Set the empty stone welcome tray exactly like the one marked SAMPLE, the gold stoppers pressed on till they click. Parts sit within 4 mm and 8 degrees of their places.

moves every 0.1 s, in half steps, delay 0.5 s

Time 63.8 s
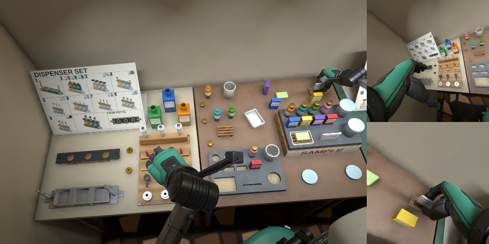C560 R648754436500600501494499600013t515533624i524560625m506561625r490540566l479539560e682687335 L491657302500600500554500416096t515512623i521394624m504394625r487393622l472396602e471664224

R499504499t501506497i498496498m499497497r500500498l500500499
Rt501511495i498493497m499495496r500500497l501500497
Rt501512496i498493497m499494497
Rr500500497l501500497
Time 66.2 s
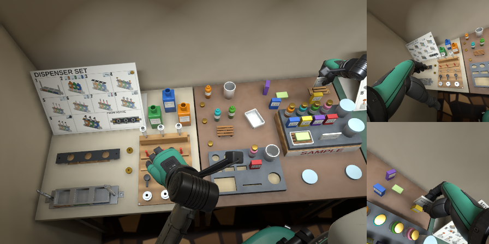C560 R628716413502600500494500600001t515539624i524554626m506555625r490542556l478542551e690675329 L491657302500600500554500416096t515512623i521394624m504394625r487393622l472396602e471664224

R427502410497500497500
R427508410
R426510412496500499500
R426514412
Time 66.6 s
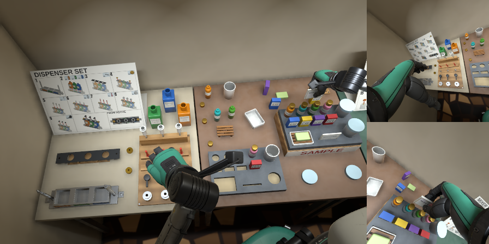C560 R614712396503600499494502600001t515539624i524554626m506555625r490542556l478542551e689676330 L491657302500600500554500416096t515512623i521394624m504394625r487393622l472396602e471664224

R427518413497500497500
R429522415497500497500e420524538
R429526415497500497500e416514537
R429530415497498497500e413496534
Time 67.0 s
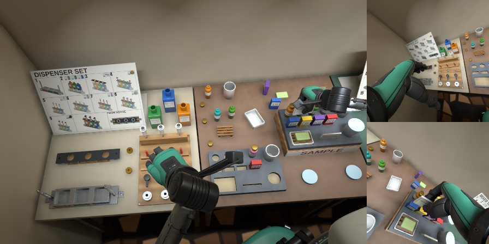C560 R599712378505600497494503600001t515539624i524554626m506555625r490542556l478542551e683678336 L491657302500600500554500416096t515512623i521394624m504394625r487393622l472396602e471664224

R430536416497498497500e407480532
R432538417497500497500e405472528
R433546419e401470521
R435550420496500499500e399468514
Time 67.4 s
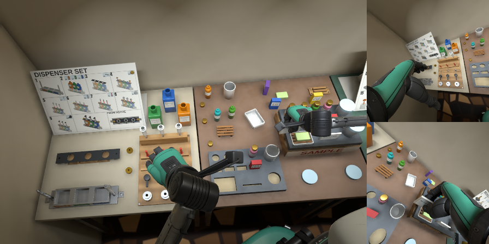C560 R585715361506600496495505600001t515539624i524554626m506555625r490542556l478542551e669684344 L491657302500600500554500416096t515512623i521394624m504394625r487393622l472396602e471664224

R439560424e398466505
R445570432e402468498
R456574444499500499500e415470493
R471572460e436482491
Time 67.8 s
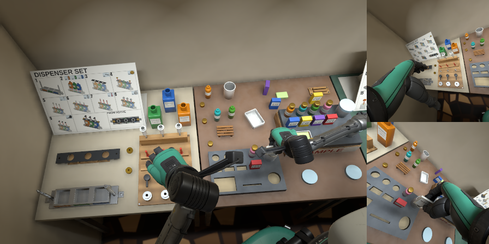C560 R571722344508599494495506600001t515539624i524554626m506555625r490542556l478542551e651682350 L491657302500600500554500416096t515512623i521394624m504394625r487393622l472396602e471664224

R483560477e461496492
R492544490e483506495
R497528497
R500516500t500510496r500501499
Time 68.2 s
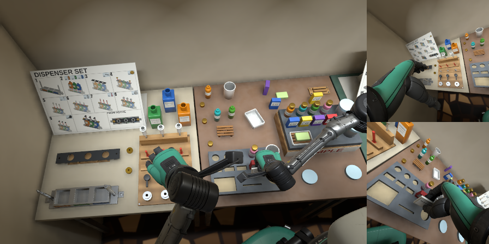C560 R559735330509599493495507600001t515539624i524554626m506555625r490542556l478542551e630676352 L491658302500600500554500416096t515512623i521394624m504394625r487393622l472396602e471664224

hold
R500504500
hold
hold
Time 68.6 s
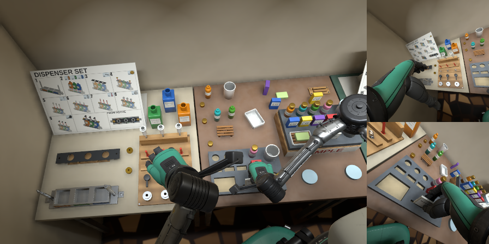C560 R555746326510599493495508600001t515539624i524554626m506555625r490542556l478542551e620676350 L491657302500600500554500416096t515512623i521394624m504394625r487393622l472396602e471664224

hold
hold
R500504500501502501500
R499506501507508504500
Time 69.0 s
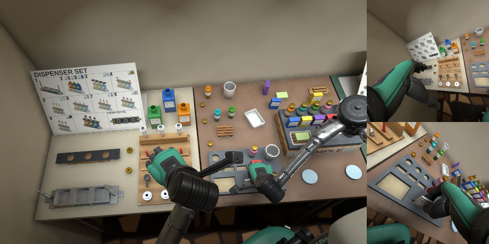C560 R555747326510599493495508600001t514539623i524554626m506555625r490543555l478542551e620677350 L491657302500600500554500416096t515512623i521394624m504394625r487393622l472396602e471664223

R499510501510510504500
R499512501
R500512500
R500512500
R500510500
R500508503
R499504507
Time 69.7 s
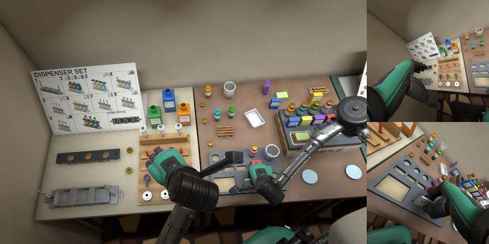C560 R555748326508600496499504600001t514539623i524554626m506555625r490543555l478542551e618678350 L491657302500600500554500416096t515512623i521394624m504394625r487393622l472396602e471664223

R498502509
R496502507503500500500
R496504502507500501500
R497506495510500501500
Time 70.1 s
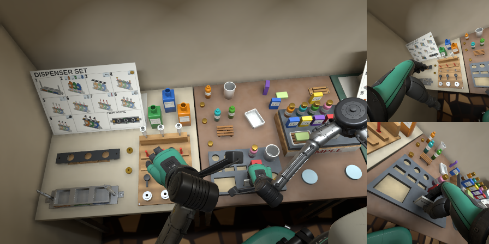C560 R555750326507600497499503600000t514539623i524554626m506555625r490543555l478542551e618679349 L491657302500600500554500416096t515512623i521394624m504394625r487393622l472396602e471664223

R499506489511500502500
R501508487510500504500
R502510491506500508500
R504514496502500510500t502510497m500494497
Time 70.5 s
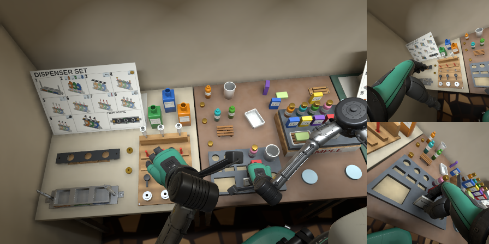C560 R554750328508600498499503600000t514539623i524553625m506555625r490543555l478542551e618679349 L491657302500600500554500416096t515512623i521394624m504394625r487393622l472396602e471664223

R504514498499500510500
R506514500499500510500
R504512498
R503510500
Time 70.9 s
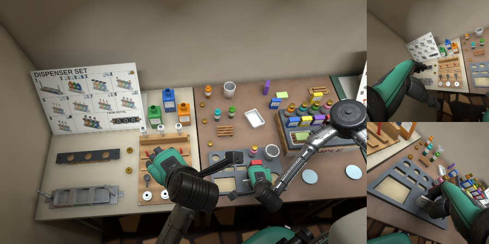C560 R554751326506600505499495600000t514539623i524553625m506555625r490543555l478542551e615680348 L491657302500600500554500416096t515512623i521394624m504394625r487393622l472396602e471664223

hold
hold
hold
Rt501507498i499496498m500496498
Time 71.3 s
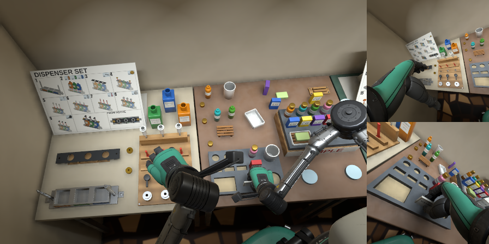C560 R555753326499600505500495600001t514538624i524553625m506555625r490543555l478542551e617681349 L491657302500600500554500416096t515512623i521394624m504394625r487393622l472396602e471664223

Rt500502500i500499500m500499500
Rt500499500i500501500m500501500
Rt500499500i500501500m500502500
Rt500498500i500502500m500502500
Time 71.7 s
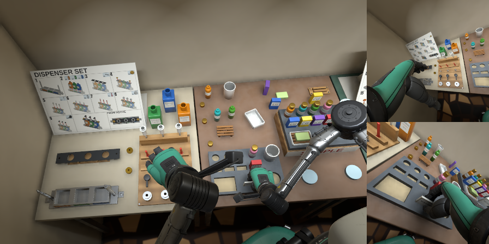C560 R555754326498600505500495600001t514538624i524553625m506555625r490543555l478542551e618682349 L491657302500600500554500416096t515512623i521394624m504394625r487393622l472396602e471664223

Rt500498500i500503500m500503500
Rt500497500
Rt500498500i500504500m500502500r500499504l500499503
Rm500502500
Rt501500500m500501500r500498507l501498506
Rr500499504l500499503
hold
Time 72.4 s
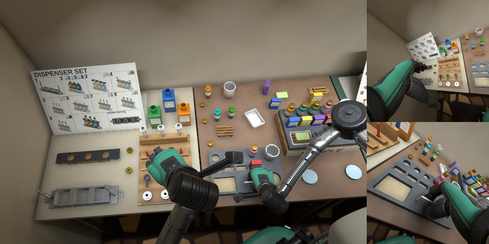C560 R555754326498600505500495600006t514536624i524556626m506557625r490543555l478542551e618681349 L491657302500600500554500416096t515512623i521394624m504394625r487393622l472396602e471664223

R500498500r500500502l500500502e499488501
R500486500e500482503
R500474500r500500502e504478504
R500458500r500500502l500500502e509476505
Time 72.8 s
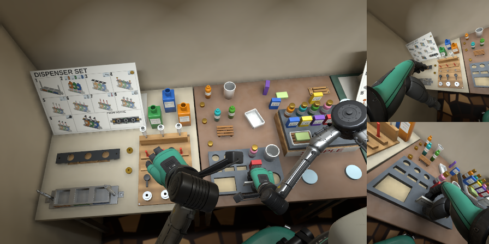C560 R555754326498600505500495600011t514534624i524560626m506560625r490541560l478540554e618681349 L491657302500600500554500416096t515512623i521394624m504394625r487393622l472396602e471664223

R500452500e509472505
R500458500
R500470500l501499501
hold
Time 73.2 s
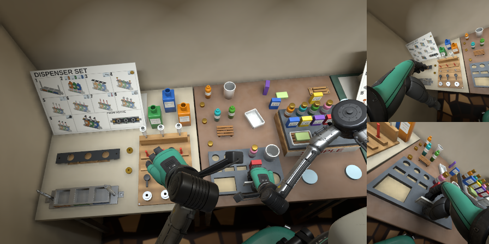C560 R555753326498600505499495600011t515534624i524560626m506560625r490541564l478540557e617680349 L491658302500600500554500416096t515512623i521394624m504394625r487393622l472396602e471664224

R500498500
R500502500
hold
Rt500498501i500501500m500501500
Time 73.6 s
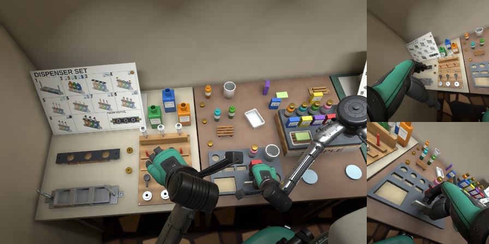C560 R555744326498600505500495600011t515534624i524560626m506560625r490541565l478540559e619676350 L491657302500600500554500416096t515512623i521394624m504394625r487393622l472396602e471664224

R500494500t500493501i500507500m500507500e501486501
R500484503t500488500i500512500m500512500e501472501
R502468515500506500500t500484500i500516500m500516500e503448500
R506458532500514500500t500482500i500517500m500518500e513432501
R510456555500524500500t500481500i500518500m500518500e526440501
R512466573497534500500m500513500e533466502
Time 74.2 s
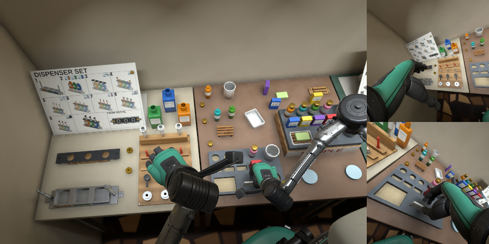C560 R555742326498600505500495600012t515533624i524561626m506560625r490541566l479539560e619675350 L491657302500600500554500416096t515512623i521394624m504394625r487393622l472396602e471664224

R515478586497540500500e534482504
R516490593497542500500e533498505
R515496594500540500500e524498503
R515502591500540500500
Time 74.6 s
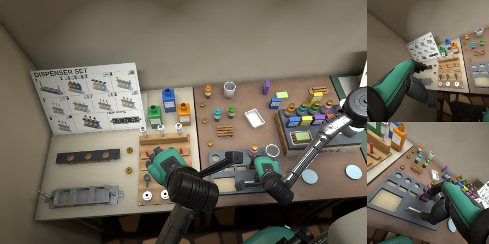C560 R556735330498600506506495600050t515514625i524580626m507580626r490541566l479539560e620667350 L491658302500600500554500416096t515512623i521394624m504394625r487393622l472396602e471664224

R515504591500542500500
R516512590499542499500
R516516590500542500500
R515518591500540500500
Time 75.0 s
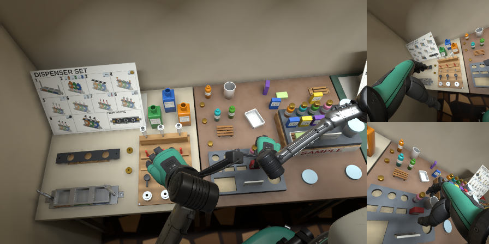C560 R559730347499600504533497594070t515504625i524589626m507590625r490541566l479539560e627662351 L491658302500600500554500416096t515512623i521394624m504394625r487393622l472396602e471664224

R515522591499540501500
R515528591499540501500
R515538588500542500500e469520496
R515546588500542500500e459524492
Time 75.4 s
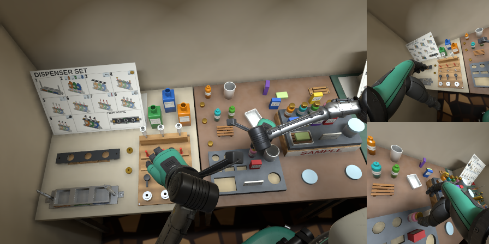C560 R562731366500600503558498581070t515504625i524589626m507590625r490541566l479539560e629664351 L491657302500600500554500416096t515512623i521394624m504394625r487393622l472396602e471664223

R513554579500536500500
R509560562500528500500
R506558535501516501500
R502544515
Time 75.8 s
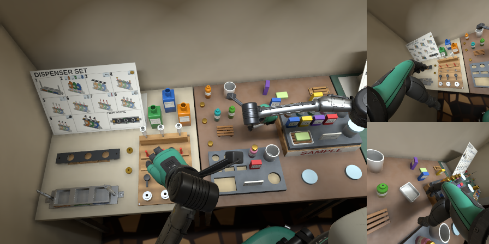C560 R565735384500600501579499561070t515504625i524589626m507590625r490541566l479539560e627669351 L491657302500600500554500416096t515512623i521394624m504394625r487393622l472396602e471664223

R500526503
R499516499
R499508499501500499500
hold
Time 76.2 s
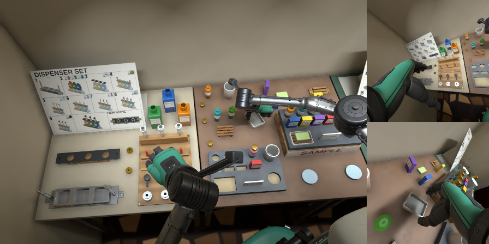C560 R568746399501600500591499541070t515504625i524589626m507590625r490541566l479539560e617676349 L491658302500600500554500416096t515512623i521394624m504394625r487393622l472396602e471664223

R500502500500500500500
hold
hold
R499502501t500503500i500498500m500497500
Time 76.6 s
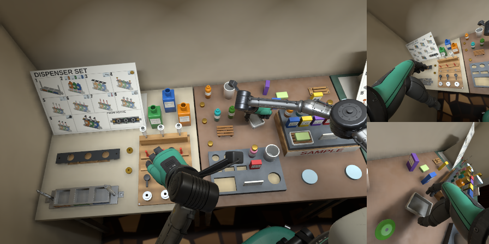C560 R568751400500600501592500540070t515504625i524589626m507590625r490541566l479539560e615679349 L491657302500600500554500416096t515512623i521394624m504394625r487393622l472396602e471664223

R497506506i499500500m500498500
R497514506500502500500t500507500i500498500m500496500r500500499l500501498
R497522506t500501500i500498500m500498500r500500501l500501500
R499524501t500503500m500497500r499500500l500500499
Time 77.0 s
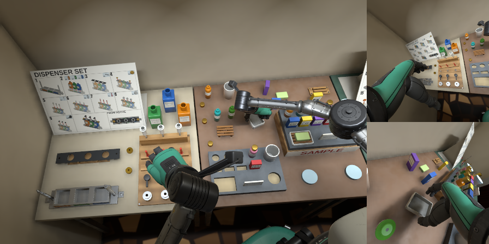C560 R568751400500600501592500540070t515504625i524589626m507590625r490541566l479539560e615680348 L491657302500600500554500416096t515512623i521394624m504394625r487393622l472396602e471664223

R499522501t500498500m500500499r500500501l500500501
R500516500t500499500m500501500
R500512500m500501500
hold
